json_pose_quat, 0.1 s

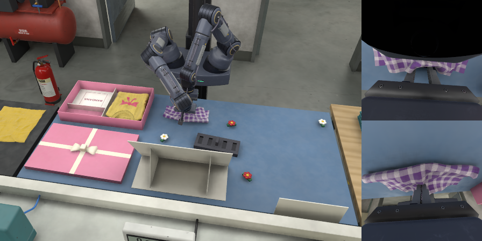R 470 22 36, -61 0 -79, 0 -100 0, 2. L 415 17 16, 0 0 -100, 0 -100 0, 29. Base. Camera 1776 214 1213, -72 -12 -69, -17 98 0
{"right": {"position": [0.470, 0.022, 0.036], "rotation": [0.001, 0.946, 0.002, -0.324], "gripper": 0.002}, "left": {"position": [0.415, 0.017, 0.016], "rotation": [0.002, -1.000, -0.002, -0.001], "gripper": 0.029}, "base": [0.000, 0.000, 0.000]}

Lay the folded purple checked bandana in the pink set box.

{"right": {"gripper": 0.000}, "left": {"position": [0.415, 0.018, 0.014]}}
